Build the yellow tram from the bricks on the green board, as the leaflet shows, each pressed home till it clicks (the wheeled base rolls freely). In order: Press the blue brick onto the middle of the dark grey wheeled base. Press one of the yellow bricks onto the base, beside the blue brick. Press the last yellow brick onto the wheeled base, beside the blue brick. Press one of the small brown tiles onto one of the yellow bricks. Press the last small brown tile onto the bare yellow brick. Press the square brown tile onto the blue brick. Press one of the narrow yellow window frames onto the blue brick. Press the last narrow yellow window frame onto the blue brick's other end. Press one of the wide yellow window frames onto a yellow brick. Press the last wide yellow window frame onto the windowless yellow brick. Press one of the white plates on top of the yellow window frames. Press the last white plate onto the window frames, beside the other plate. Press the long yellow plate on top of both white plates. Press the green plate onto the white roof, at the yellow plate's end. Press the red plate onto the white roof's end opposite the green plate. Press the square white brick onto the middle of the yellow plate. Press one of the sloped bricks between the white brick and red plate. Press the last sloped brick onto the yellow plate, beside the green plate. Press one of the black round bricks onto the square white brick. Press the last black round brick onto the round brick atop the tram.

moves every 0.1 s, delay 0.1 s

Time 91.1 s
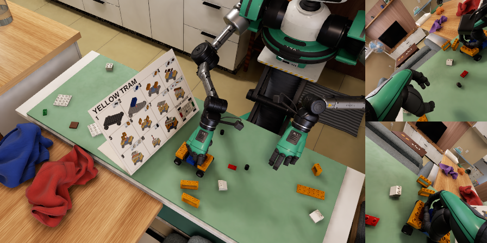C552 R516736396501600500447500415000t517541605i521550606m506543567r490540560l479540554e521703501 L578717385500600500558500582039t515480625i524426626m506426626r490460566l479461559e679671413

R499489500i498506501m500500506
R499485504m500500502r500499503
R499480510t500497501i499504501m500500502l500500502
R498472519500499500500t500492501i499508500
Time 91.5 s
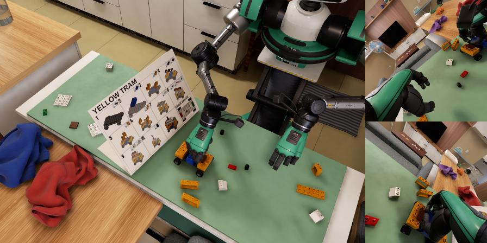C552 R515731397501600500447500415000t517538606i519556607m506543574r490539564l479539558e519702502 L578717385500600500558500582039t515480625i524426626m506426626r490460566l479461559e679671413

R496466528500498500500t500487501i498513500r500501501
R495464535501497500500t499486499i498516500e480492523
R495463538501497500500t499489500r500501501e480490525
R495462539t499493500
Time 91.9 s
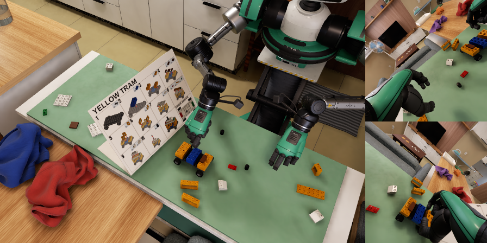C552 R514717410500600500450500414018t517524606i517571608m506543574r491540565l479539560e511699511 L578717385500600500558500582039t515480625i524426626m506426626r490460566l479461559e679671413

R495462539500498500500
R495463539501497499500t500498500
R494463539501497499500
R494463539501498500500
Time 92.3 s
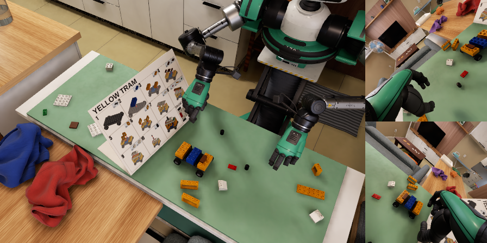C552 R511701426500600500453500412025t516519607i516575608m506543574r491540566l479539560e505695522 L578717385500600500558500582039t515480625i524426626m506426626r490460566l479461559e679671413

R494464540501498500500
R493465541
R490466541501498499500e490483527
R488468542500497499500e489476535
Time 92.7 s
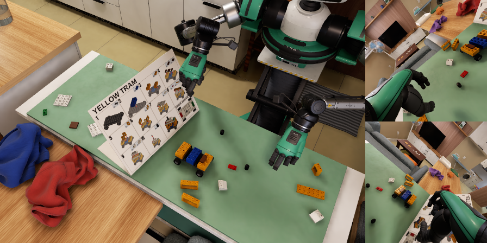C552 R508686443500600500455500411025t516519607i516575608m506543574r491540566l479539560e501689532 L578717385500600500558500582039t515480625i524426626m506426626r490460566l479461559e679670413

R485470543500497500500e491477538
R482474544501498500500e495483537
R479476544501498499500
R474483543501497499500
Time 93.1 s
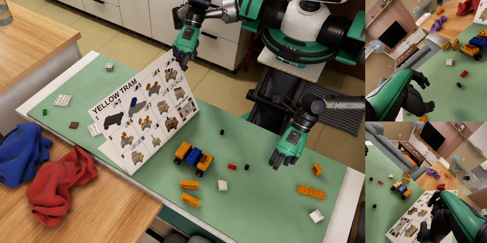C552 R501674462500600500458500409025t516519607i516575608m506543574r491540566l479539560e498681549 L578717385500600500558500582039t515480625i524426626m506426626r490460566l479461559e679671413

R470489542
R468496539500498500500e509489545
R467502535500498501500e510497535
R464509531500497501500e508513517
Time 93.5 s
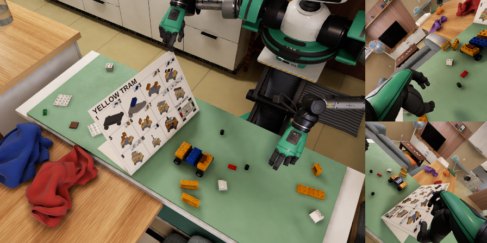C552 R488671479500600500461500408025t516519607i516575608m506543574r491540566l479539560e502677567 L578717385500600500558500582039t515480625i524426626m506426626r490460566l479461559e679671413

R461515529
R459522527501498500500
R460526525501498500500
R463531522501498500500
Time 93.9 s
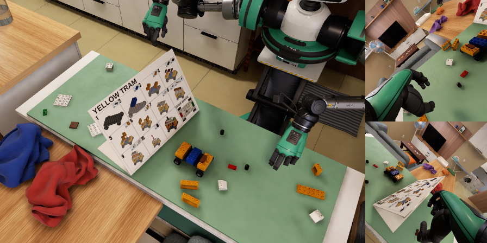C552 R471678491500600500465500406025t516519607i516575608m506543574r491540566l479539560e504689568 L578717385500600500558500582039t515480625i524426626m506426626r490460566l479461559e679671413

R465536519501498500500
R468541514501498500500
R472544509501498500500
R476547505500498501500
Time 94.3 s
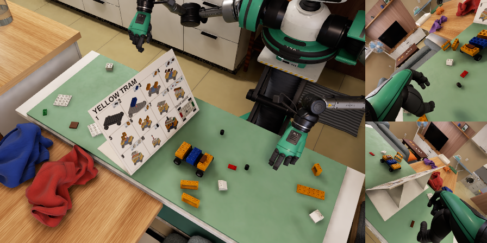C552 R456694499501600500468500405025t516519607i516575608m506543574r491540566l479539560e508698568 L578717385500600500558500582039t515480625i524426626m506426626r490460566l479461559e679671413

R480549501500498501500
R484551497500498501500
R487552495500498501500
R489552495500498500500
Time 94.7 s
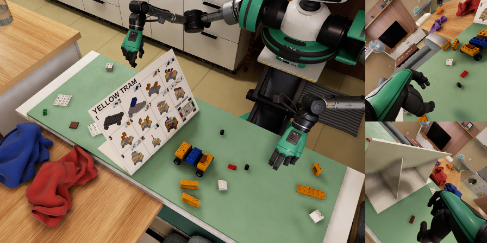C552 R448715499500600500471500404025t516519607i516575608m506543574r491540566l479539560e512706567 L578717385500600500558500582039t515480625i524426626m506426626r490460566l479461559e679671413

R489551495501498500500
R490547495500498501500
R492542496500498501500
R495532498
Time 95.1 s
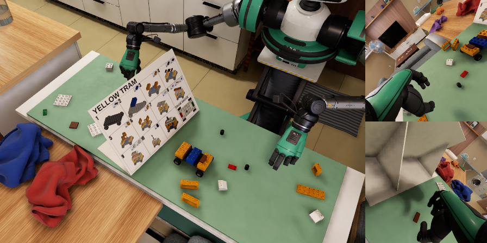C552 R444737497500600500474500403025t516519607i516575608m506543574r491540566l479539560e514711564 L578717385500600500558500582039t515480625i524426626m506426626r490460566l479461559e679671413

R497522499
R499512499
hold
hold
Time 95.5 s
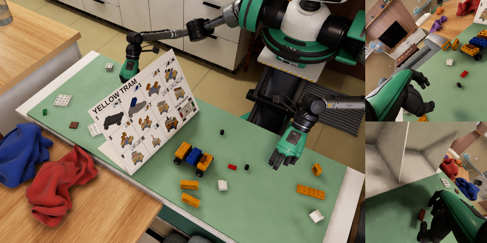C552 R442745496500600501475501403025t516519607i516575608m506543574r491540566l479539560e515713563 L578717385500600500558500582039t515480625i524426626m506426626r490460566l479461559e679671413

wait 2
R500500500
R499502500499499500500
R499503499499498500500
R499504498
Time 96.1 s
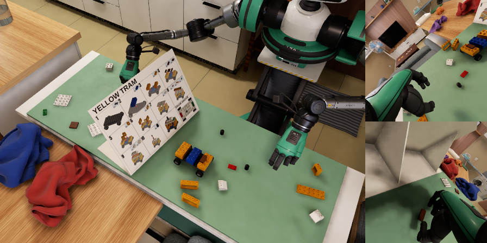C552 R442746496500600500476500403025t516519607i516575608m506543574r491540566l479539560e515713562 L578717385500600500558500582039t515480625i524426626m506426626r490460566l479461559e679671413

R499505499
R500505500
R500504500
R500504500
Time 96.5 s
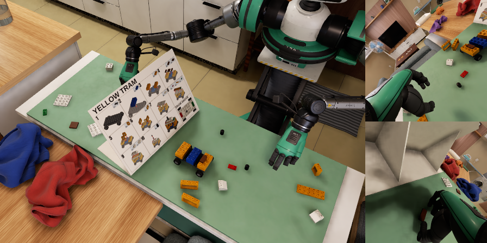C552 R442748495500600500476500403025t516519607i516575608m506543574r491540566l479539560e515713562 L578717385500600500558500582039t515480625i524426626m506426626r490460566l479461559e679671413

R500503500
R501503500
R501503500
R500502500
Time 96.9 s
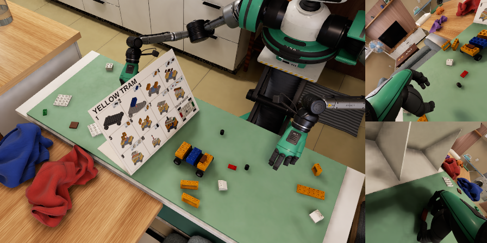C552 R442750495500600500476500403025t516519607i516575608m506543574r491540566l479539560e515714562 L578717385500600500558500582039t515480625i524426626m506426626r490460566l479461559e679671413

R500502500
R500502500
R500502501
R500502501
